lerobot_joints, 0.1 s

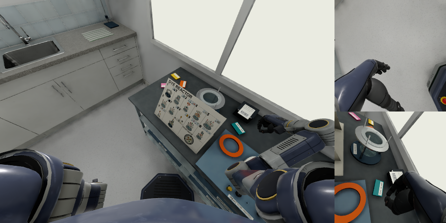R joints 46 25 12 96 27 -100 -52, 392 -482 996, -1 0 -100, 100 6 -1, 0, tips 16 39 121, 17 53 122, 6 44 73, -10 40 65, -21 39 59. L joints 96 17 -1 22 -6 -34 -33, 29 467 574, -38 -44 -81, -38 -73 57, 96, tips 15 12 123, 21 -106 124, 4 -106 125, -13 -107 122, -28 -104 102. Torso joints 700. Base. Camera 104 3 1550, 57 2 -82, 4 -100 0
{"right_j1.pos": 46.3, "right_j2.pos": 24.6, "right_j3.pos": 12.3, "right_j4.pos": 95.6, "right_j5.pos": 27.0, "right_j6.pos": -99.6, "right_j7.pos": -52.2, "right_grip.pos": 0, "right_thumb_x.pos": 16.2, "right_thumb_y.pos": 38.7, "right_thumb_z.pos": 121.3, "right_index_x.pos": 17.1, "right_index_y.pos": 52.9, "right_index_z.pos": 121.8, "right_middle_x.pos": 6.3, "right_middle_y.pos": 43.7, "right_middle_z.pos": 73.2, "right_ring_x.pos": -9.9, "right_ring_y.pos": 40.5, "right_ring_z.pos": 65.1, "right_little_x.pos": -21.0, "right_little_y.pos": 39.0, "right_little_z.pos": 58.7, "left_j1.pos": 96.3, "left_j2.pos": 17.2, "left_j3.pos": -0.7, "left_j4.pos": 22.2, "left_j5.pos": -6.5, "left_j6.pos": -34.3, "left_j7.pos": -32.6, "left_grip.pos": 100, "left_thumb_x.pos": 15.1, "left_thumb_y.pos": 12.0, "left_thumb_z.pos": 123.1, "left_index_x.pos": 21.1, "left_index_y.pos": -105.7, "left_index_z.pos": 124.2, "left_middle_x.pos": 4.0, "left_middle_y.pos": -106.2, "left_middle_z.pos": 125.3, "left_ring_x.pos": -12.5, "left_ring_y.pos": -106.9, "left_ring_z.pos": 121.5, "left_little_x.pos": -28.1, "left_little_y.pos": -104.4, "left_little_z.pos": 102.2, "t1.pos": 699.8, "forward.pos": 0.0, "left.pos": 0.0, "turn_left.pos": 0.0}

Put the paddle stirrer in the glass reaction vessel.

{"right_j1.pos": 51.5, "right_j2.pos": 24.5, "right_j3.pos": 15.4, "right_j4.pos": 97.4, "right_j5.pos": 26.3, "right_j6.pos": -101.7, "right_j7.pos": -53.0, "right_grip.pos": 2, "right_thumb_x.pos": 15.2, "right_thumb_y.pos": 28.7, "right_thumb_z.pos": 124.3, "right_index_x.pos": 15.2, "right_index_y.pos": 64.9, "right_index_z.pos": 125.8, "right_middle_x.pos": 6.3, "right_middle_y.pos": 43.7, "right_middle_z.pos": 74.2, "right_ring_x.pos": -9.9, "right_ring_y.pos": 40.5, "right_ring_z.pos": 66.1, "right_little_x.pos": -21.0, "right_little_y.pos": 39.0, "right_little_z.pos": 59.7, "left_j1.pos": 96.2, "left_j2.pos": 17.2, "left_j3.pos": -0.7, "left_j4.pos": 22.2, "left_j5.pos": -6.5, "left_j6.pos": -34.3, "left_j7.pos": -32.6, "left_grip.pos": 100, "left_thumb_x.pos": 15.1, "left_thumb_y.pos": 12.0, "left_thumb_z.pos": 123.1, "left_index_x.pos": 21.1, "left_index_y.pos": -105.7, "left_index_z.pos": 124.2, "left_middle_x.pos": 4.0, "left_middle_y.pos": -106.2, "left_middle_z.pos": 125.3, "left_ring_x.pos": -12.5, "left_ring_y.pos": -106.9, "left_ring_z.pos": 121.5, "left_little_x.pos": -28.1, "left_little_y.pos": -104.4, "left_little_z.pos": 102.2, "t1.pos": 699.8, "forward.pos": 0.0, "left.pos": 0.0, "turn_left.pos": 0.0}
